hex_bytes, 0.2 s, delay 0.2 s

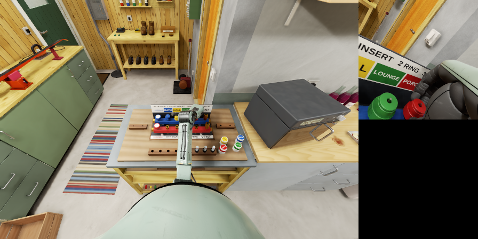R 114 689 626, 16 95 26, 48 -31 82, 28, tips 17 31 148, 31 79 149, 7 79 150, -13 52 68. Base. Head 7 49. Camera 1680, 0 75 66, 100 0 0

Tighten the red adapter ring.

8057FC7FE7EF7A490AE28800800800800800800800800800800800800800800800800800
